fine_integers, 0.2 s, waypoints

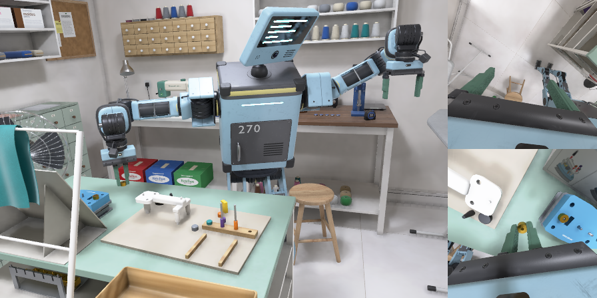R 389 -542 998, 0 0 -100, 30 -95 0, 19. L 315 485 1226, 0 0 -100, 0 -100 0, 110. Base. Camera 1521 -241 1460, -95 5 -31, 7 100 -5
38912,-54202,99813,-31016,-4841,15,1850,31490,48473,122607,31406,35,70,11000,0,0,0

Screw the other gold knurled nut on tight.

38124,-60426,99713,-30210,-8732,-88,25,31520,48478,122567,31419,35,59,11000,1,-1,0
